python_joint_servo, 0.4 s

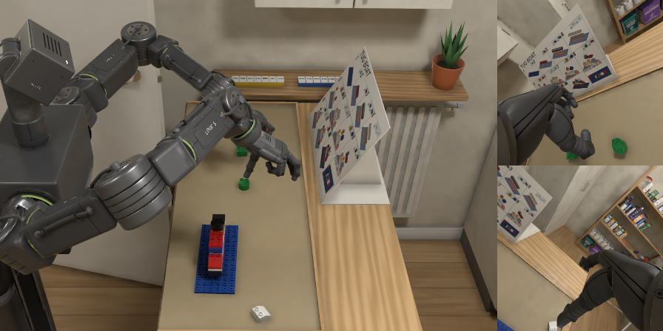R joints 131 19 -110 95 92 -71 75, 537 -9 331, 0 0 -100, 100 1 0, 81, tips 13 -10 103, 20 88 105, 5 89 105, -8 34 55, -18 33 50. L joints 108 70 -110 119 58 -74 78, 513 320 163, 0 0 -100, -92 -39 0, 27, tips 13 -12 91, 13 -67 91, 5 -36 62, -8 -34 55, -18 -32 50. Torso joints 725. Base. Camera 471 -1004 1172, 1 77 -64, 100 -1 1
right.servo_j([2.287, 0.328, -1.919, 1.660, 1.611, -1.239, 1.309])
right.gripper.move(0.081)
right.move_thumb(0.013, -0.010, 0.103)
right.move_index(0.020, 0.088, 0.105)
right.move_middle(0.005, 0.089, 0.105)
right.move_ring(-0.008, 0.034, 0.055)
right.move_little(-0.018, 0.033, 0.050)
left.servo_j([1.884, 1.216, -1.916, 2.073, 1.007, -1.291, 1.357])
left.gripper.move(0.027)
left.move_thumb(0.013, -0.012, 0.091)
left.move_index(0.013, -0.067, 0.091)
left.move_middle(0.005, -0.036, 0.062)
left.move_ring(-0.008, -0.034, 0.055)
left.move_little(-0.018, -0.032, 0.050)
torso.move(0.725)
base.move(0.000, 0.000, 0.000)

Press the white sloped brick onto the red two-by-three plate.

right.servo_j([2.218, 0.454, -1.901, 1.757, 1.568, -1.107, 1.083])
right.gripper.move(0.053)
right.move_thumb(0.013, 0.008, 0.105)
right.move_index(0.020, 0.074, 0.106)
right.move_middle(0.005, 0.071, 0.105)
right.move_ring(-0.009, 0.034, 0.055)
right.move_little(-0.018, 0.033, 0.051)
left.gripper.move(0.028)
left.move_middle(0.005, -0.036, 0.061)
left.move_ring(-0.008, -0.033, 0.055)
left.move_little(-0.018, -0.033, 0.050)
